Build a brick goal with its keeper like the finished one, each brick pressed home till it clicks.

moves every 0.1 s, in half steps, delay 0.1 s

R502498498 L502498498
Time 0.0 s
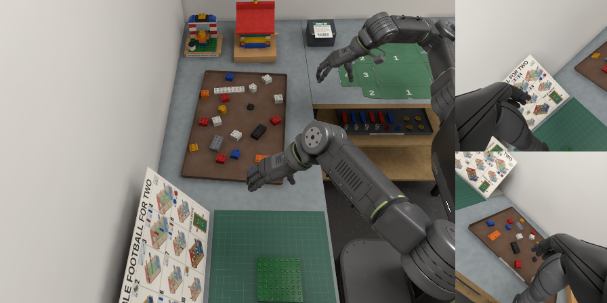C553 R578703472500600500400500506080t513490603i518589604m503590605r489590602l476588586e664689500 L520691370500600500600500494080t513510603i518411604m503410605r489410602l476412586e579643301

B502497502
B506488506
B511476512
B516465518
B521456523
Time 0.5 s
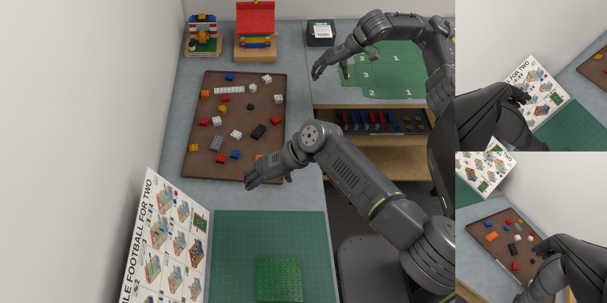C553 R571703478500600500400500502080t513490603i518589604m503590605r489590602l476588586e656689510 L516691374500600500600500498080t513510603i518411604m503410605r489410602l476412586e578643308

B525449526
B527445529
B528444530
R503498497 B527445529
B525449526
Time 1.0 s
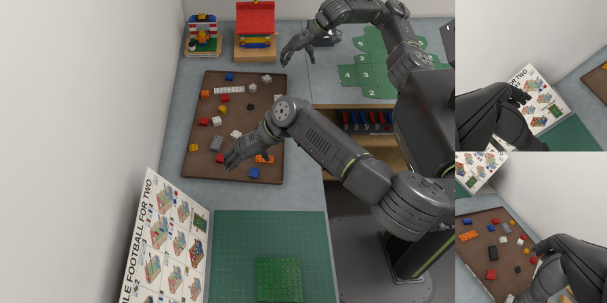C553 R546704498500600500400500492080t513490603i518589604m503590605r489590602l476588586e628689538 L503691389500600500600500508080t513510603i518411604m503410605r489410602l476412586e572643329

B522456523
B517465519
B512475513
L507498492 B506486507
hold
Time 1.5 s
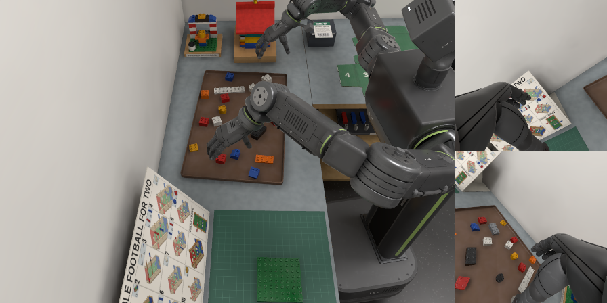C553 R531704508500600500401500486080t513490603i518589604m503590605r489590602l476588586e611689552 L495691397500600500599500514080t513510603i518411604m503410605r489410602l476412586e568643339

hold
hold
hold
hold
hold
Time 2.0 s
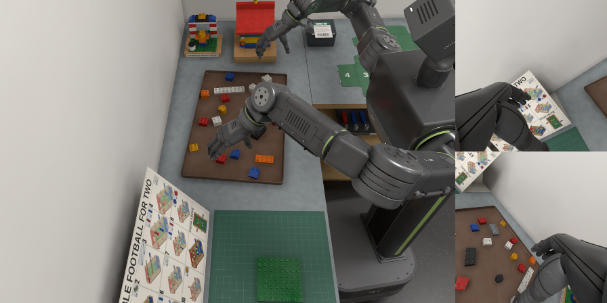C553 R532703508500600500401500486080t513490603i518589604m503590605r489590602l476588586e610689553 L495691396500600500599500514080t513510603i518411604m503410605r489410602l476412586e567643341

hold
hold
hold
hold
hold
R479500519501506506500
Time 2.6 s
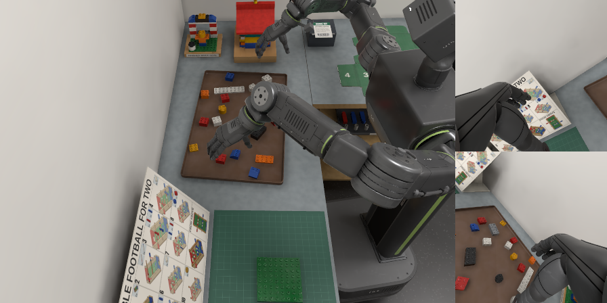C553 R532703508500600500401500486080t513490603i518589604m503590605r489590602l476588586e610689553 L495691396500600500599500514080t513510603i518411604m503410605r489410602l476412586e567643341

R457500538502514512500e487510499
R438500556504522518500e481518498
R429498562505528523500e477520497
R428500564507532525500e479516498
R427502562508532527500e479508498
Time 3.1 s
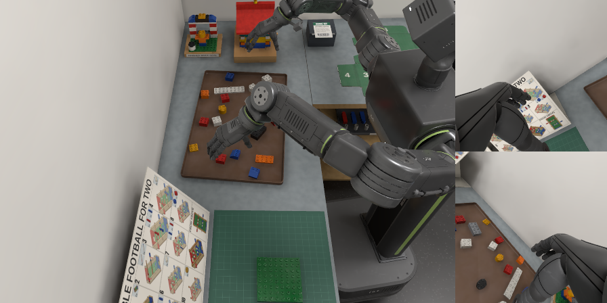C553 R520704518490599502401490499080t513490603i518589604m503590605r489590602l476588586e607692553 L495691397500600500599500514080t513510603i518411604m503410605r489410602l476412586e567643341

R427506562510532527500e475504497
R427510562512532526500e473500498
R427514562514532526500e471496498
R427518562514532526500
R427524561514532526500
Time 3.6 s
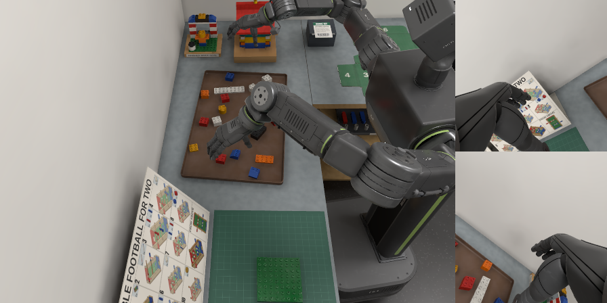C553 R504706531475596513406473519080t513490603i518589604m503590605r489590602l476588586e603692552 L495691396500600500599500514080t513510603i518411604m503410605r489410602l476412586e567643341

R429528558516532525500
R430532558517532523500
R430532558517532523500
R432534555517530521500
R436532553516528519500e426444477
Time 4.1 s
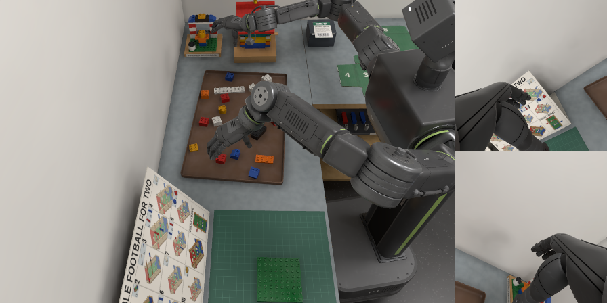C553 R486713547464587532420453538080t513490603i518589604m503590605r489590602l476588586e590684551 L495691397500600500599500514080t513510603i518411604m503410605r489410602l476412586e567643341

R448526542e436446477
R460516533e451454480
R480506521503504503500
hold
hold
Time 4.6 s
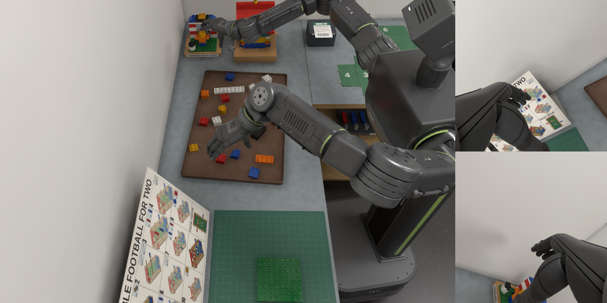C553 R476718555462583541428446543080t513490603i518589604m503590605r489590602l476588586e581677548 L495691396500600500599500514080t513510603i518411604m503410605r489410602l476412586e567643341

R502498500500500500500
hold
hold
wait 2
R505496497
R505494497
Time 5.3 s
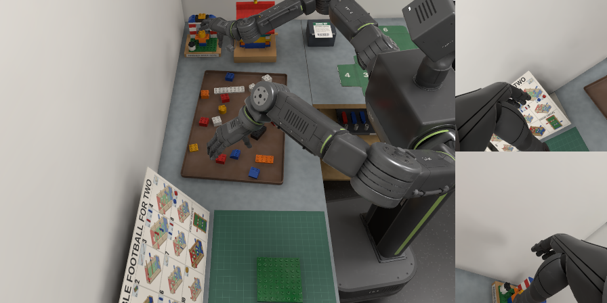C553 R476718555462583541428445543080t513490603i518589604m503590605r489590602l476588586e581676547 L495691397500600500599500514080t513510603i518411604m503410605r489410602l476412586e567643341

hold
hold
hold
R502502481500490500500
R502508463500480500500
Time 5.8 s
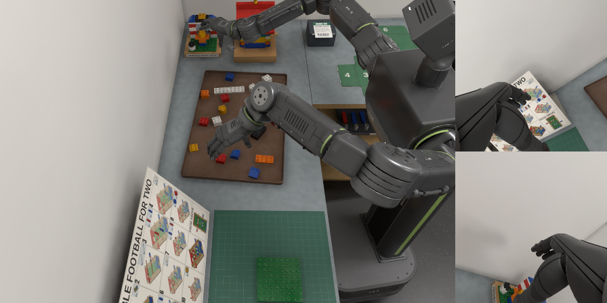C553 R476718555462583541428445543080t513490603i518589604m503590605r489590602l476588586e581676548 L495691397500600500599500514080t513510603i518411604m503410605r489410602l476412586e567643341

R503512454500466500500
R503514454500458500500
R503518456500456500500
R503520456500462500500
R501518459500476500500
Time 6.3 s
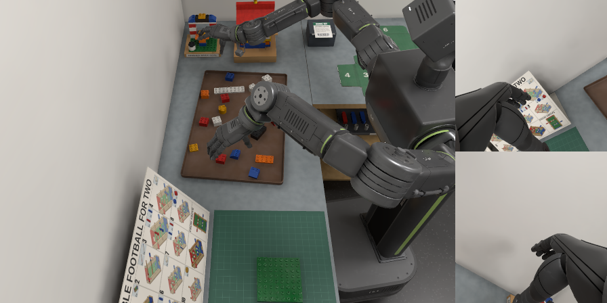C553 R476722544452583529418446520080t513490603i518589604m503590605r489590602l476588586e586681550 L495691397500600500599500514080t513510603i518411604m503410605r489410602l476412586e567643341

R500516463
R501510475
hold
hold
hold
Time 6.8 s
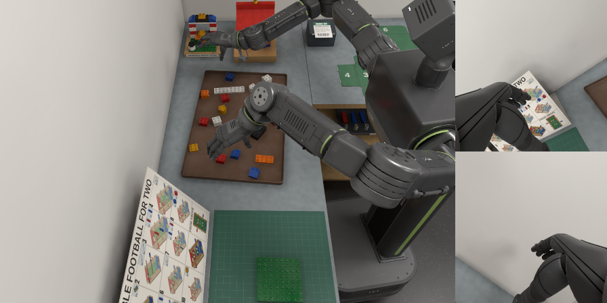C553 R475724540451583526418446516080t513490603i518589604m503590605r489590602l476588586e585681549 L495691396500600500599500514080t513510603i518411604m503410605r489410602l476412586e567643341

hold
Ri499500500m500494500r500499500
Ri498500500m500472495r500483501l501493503
Ri496500500m501453477r501456489l503469505
Ri496500500m502456463r502447464l506449489
Rm502476466r502464455l505454464
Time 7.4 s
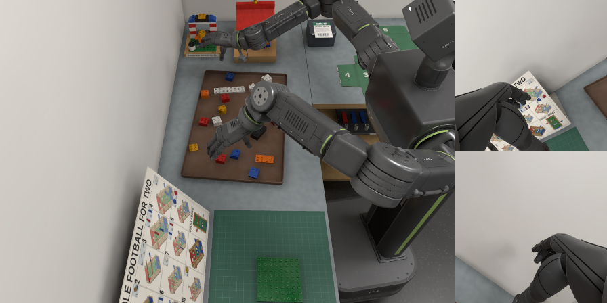C553 R475724540451583526418446516073t513490603i516589604m503561599r490570602l477577590e585680549 L495691396500600500599500514080t513510603i518411604m503410605r489410602l476412586e567643341

Rm501493481r501486468l505477460
Rm500498493l501496475
Rm500499496r500500498l500500494
Rr500500498l500500498
R504496501m500500498
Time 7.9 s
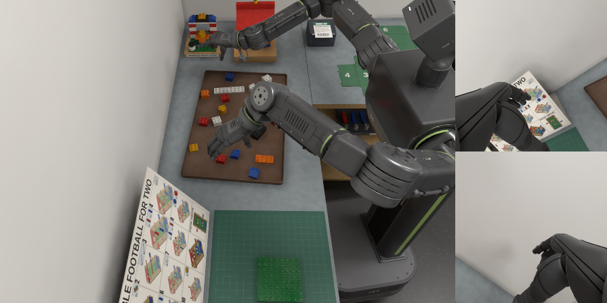C553 R475724540451583526418446516060t513489603i513588604m505536564r491533559l483532552e585681549 L495691397500600500599500514080t513510603i518411604m503410605r489410602l476412586e567643341

R505498505498502500500r500500498
R509500514494506501500
R515504523492510502500r500500499
R521508530488514501500
R524512536484518499500
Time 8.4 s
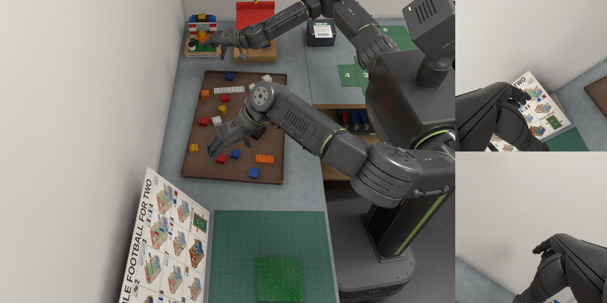C553 R477725543451584525419446521060t513489603i513588604m505536563r491533557l482533550e588683550 L495691396500600500599500514080t513510603i518411604m503410605r489410602l476412586e567643341

R526518537480520500500r500501499
R528526537477522499500
R529534531473524500500e517524503
R527542521469524498500e508514500
R524552507465522497500e498500500
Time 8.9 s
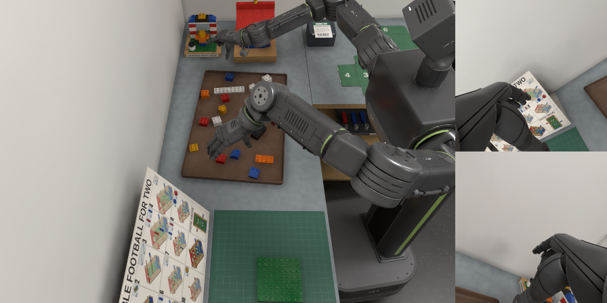C553 R482731550455588518424452543060t513489603i513588604m505536563r492534556l482533550e592688551 L495691396500600500599500514080t513510603i518411604m503410605r489410602l476412586e567643341

R518558490460520496500e503556495 Le497496503
R509564467458518497500e498580490
R494572434452516496500e484598483
R477580390443510494500e460594474
R463566363445504493500e444576469
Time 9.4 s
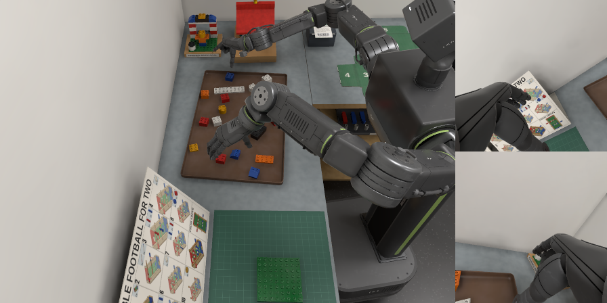C553 R486742550458591502431467564060t513489603i513588604m505536563r492534556l482533550e593696551 L495691397500600500599500514080t513510603i518411604m503410605r489410602l476412586e567643341

R457546354453498492500e435558465
R456526344460492492500e429542462
R456510330463486491500e417528456
R461498318469482490500e412514453
R470490310479476488500e407498448
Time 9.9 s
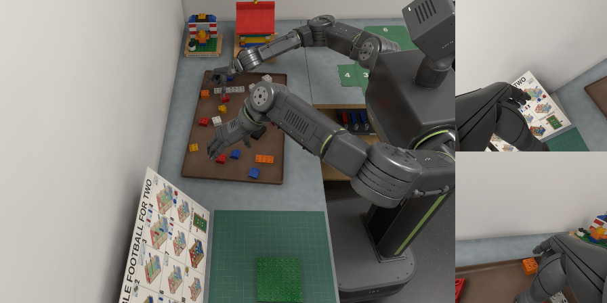C553 R477753516465588468429497570060t513489603i513588604m505536563r492534556l482533550e579709543 L495691396500600500599500515080t513510603i518411604m503410605r489410602l476412586e567643341

R485484307489470486500e407484446
R502480316501464484500e409466446
R516480333509462484500e413448447
R525480360517464486500e421438447
R532480389524468487500e432430451
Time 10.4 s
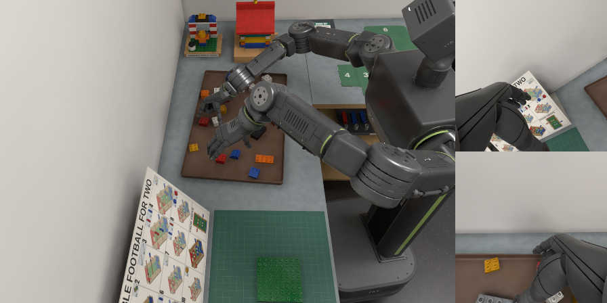C553 R475751471486589457414510550060t513489603i513588604m505536563r492534556l482533550e556701529 L495691396500600500599500514080t513510603i518411604m503410605r489410602l476412586e567643341

R533480417529472490500e441426451
R529478445531478491500e452420457
R524478470533482493500e461420459
R520478490534486495500e472422463 Le498502500
R515478505532490497500e479428468
